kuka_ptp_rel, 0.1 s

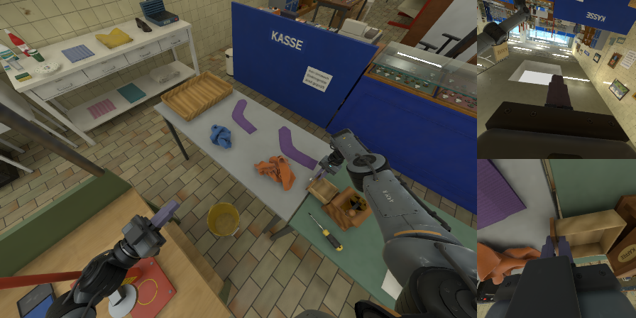R joints 58 46 -112 16 -65 49 140, 384 -606 60, -10 33 -94, -95 -30 0, 12. L joints 30 72 -64 133 11 13 57, 409 84 433, 42 -90 9, 91 42 0, 0. Torso joints 578. Base. Camera 222 -29 877, 48 -22 -85, -42 -91 0

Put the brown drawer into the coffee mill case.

R: PTP_REL {A1 -0.35, A2 0.03, A3 0.73, A4 -0.13, A5 -0.28, A6 -0.45, A7 -0.46}
R: GRIP(0.1)
L: GRIP(0.4)
